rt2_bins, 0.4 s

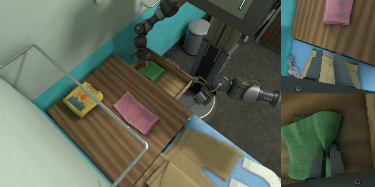R 264 -322 693, 12 37 -92, 3 -93 -37, 10. L 450 150 979, 63 -23 -74, -77 -2 -64, 22. Base. Camera 881 259 1882, -32 -33 -89, -70 71 -2

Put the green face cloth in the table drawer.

0 128 123 128 127 128 128 242 128 128 128 128 128 128 204 128 128 128
